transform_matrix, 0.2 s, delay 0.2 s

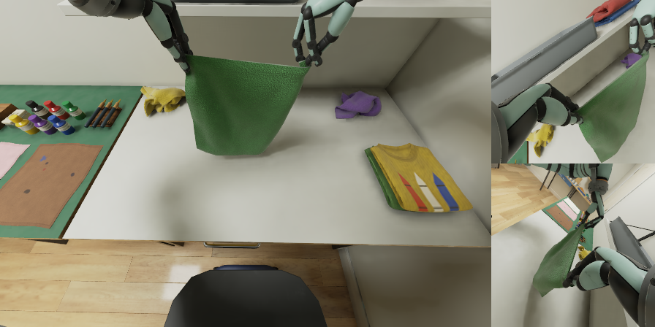R 520 -112 1077, 0 0 -100, 21 98 0, 0, tips 7 43 101, 16 26 98, 3 48 107. L 520 103 1077, 0 -30 -95, -98 18 -5, 0, tips 12 -34 106, 19 -43 106, 3 -42 106. Base. Head 0 41. Camera 220 0 1222, 53 0 -85, 0 -100 0
right matrix: -0.977 0.211 0.001 0.520 0.211 0.977 -0.001 -0.112 -0.001 -0.001 -1.000 1.077; gripper: 0.000; thumb: 0.007 0.043 0.101; index: 0.016 0.026 0.098; middle: 0.003 0.048 0.107
left matrix: -0.186 -0.983 -0.005 0.520 -0.938 0.179 -0.297 0.103 0.293 -0.051 -0.955 1.077; gripper: 0.000; thumb: 0.012 -0.034 0.106; index: 0.019 -0.043 0.106; middle: 0.003 -0.042 0.106
base: 0.000 0.000 0.000
head: 0.001 0.722

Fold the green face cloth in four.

right matrix: -0.982 0.187 -0.003 0.528 0.187 0.982 0.000 -0.081 0.003 0.000 -1.000 1.077; thumb: 0.019 0.075 0.078; index: 0.015 0.016 0.090; middle: 0.004 0.027 0.096
left matrix: -0.207 -0.978 0.003 0.528 -0.937 0.198 -0.287 0.134 0.280 -0.062 -0.958 1.071; thumb: 0.015 -0.059 0.095; index: 0.016 -0.026 0.099; middle: 0.004 -0.035 0.102
head: 0.000 0.722
